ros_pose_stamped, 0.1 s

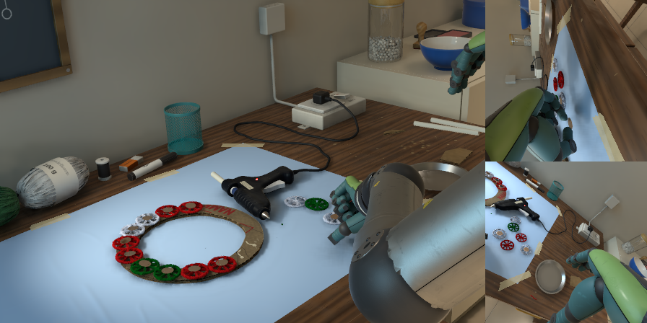R 589 -170 209, 0 0 -100, 99 11 0, 96, tips 15 -12 123, 21 106 124, 4 106 125, -13 107 122, -28 104 102. L 643 111 16, 60 37 -72, -53 85 0, 4, tips 17 -32 107, 18 -59 108, 7 -43 71, -10 -41 63, -21 -40 57. Camera -120 739 580, 79 -47 -40, -54 -84 -6
right_pose: {position: {x: 0.5889, y: -0.1696, z: 0.2091}, orientation: {x: 0.668, y: 0.744, z: 0.000, w: 0.000}}
right_gripper: {position: 0.0960}
right_thumb: {thumb_x: 0.0149, thumb_y: -0.0120, thumb_z: 0.1231}
right_index: {index_x: 0.0211, index_y: 0.1056, index_z: 0.1242}
right_middle: {middle_x: 0.0039, middle_y: 0.1063, middle_z: 0.1253}
right_ring: {ring_x: -0.0126, ring_y: 0.1067, ring_z: 0.1216}
right_little: {little_x: -0.0282, little_y: 0.1043, little_z: 0.1022}
left_pose: {position: {x: 0.6427, y: 0.1107, z: 0.0164}, orientation: {x: -0.254, y: 0.890, z: 0.101, w: 0.363}}
left_gripper: {position: 0.0042}
left_thumb: {thumb_x: 0.0173, thumb_y: -0.0321, thumb_z: 0.1070}
left_index: {index_x: 0.0181, index_y: -0.0591, index_z: 0.1081}
left_middle: {middle_x: 0.0068, middle_y: -0.0434, middle_z: 0.0707}
left_ring: {ring_x: -0.0097, ring_y: -0.0410, ring_z: 0.0625}
left_little: {little_x: -0.0213, little_y: -0.0400, little_z: 0.0565}

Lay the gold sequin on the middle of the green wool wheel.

right_pose: {position: {x: 0.5888, y: -0.1696, z: 0.2090}, orientation: {x: 0.668, y: 0.744, z: 0.000, w: 0.000}}
left_pose: {position: {x: 0.6521, y: 0.1104, z: 0.0172}, orientation: {x: -0.254, y: 0.891, z: 0.101, w: 0.363}}
left_gripper: {position: 0.0014}
left_thumb: {thumb_x: 0.0173, thumb_y: -0.0335, thumb_z: 0.1062}
left_index: {index_x: 0.0182, index_y: -0.0564, index_z: 0.1068}
left_middle: {middle_x: 0.0067, middle_y: -0.0433, middle_z: 0.0713}
left_ring: {ring_x: -0.0097, ring_y: -0.0411, ring_z: 0.0625}
left_little: {little_x: -0.0211, little_y: -0.0400, little_z: 0.0564}
